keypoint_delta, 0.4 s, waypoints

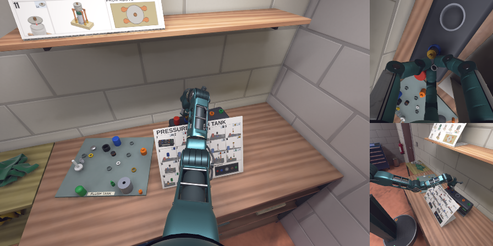R 17 570 661, -9 94 33, 26 34 -90, 8, tips 0 -9 150, 12 7 153, -12 7 152. Base. Camera 786, 0 70 71, 100 0 0

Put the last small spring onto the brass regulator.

R495512518500503492496497507t500499501i493496497m506497497 B500500500
